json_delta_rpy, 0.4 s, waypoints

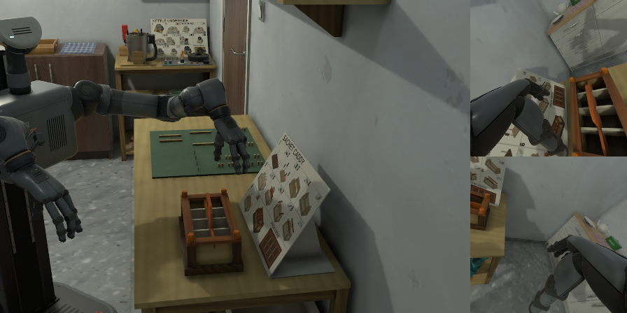R 534 -336 273, 0 0 -100, 100 0 0, 96, tips 17 -13 122, 29 106 123, 6 107 125, -18 107 121. L 666 207 239, 4 -1 -100, -93 37 -4, 96, tips 17 13 122, 29 -106 124, 6 -107 125, -13 -40 67. Base. Camera 1363 -1011 879, -45 80 -40, 87 49 2

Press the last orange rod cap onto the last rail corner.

{"right": {"position": {"x": 0.0, "y": -0.1, "z": 0.0}}, "left": {"position": {"x": -0.2, "y": -0.1, "z": -2.0}, "rotation": {"roll": 0.0, "pitch": 0.1, "yaw": 0.0}, "thumb": {"thumb_x": -0.2, "thumb_y": 0.0, "thumb_z": -0.1}, "index": {"index_x": -0.4, "index_y": -0.2, "index_z": 0.0}, "middle": {"middle_x": 0.0, "middle_y": -0.2, "middle_z": 0.0}, "ring": {"ring_x": -0.2, "ring_y": 0.0, "ring_z": -0.7}}}
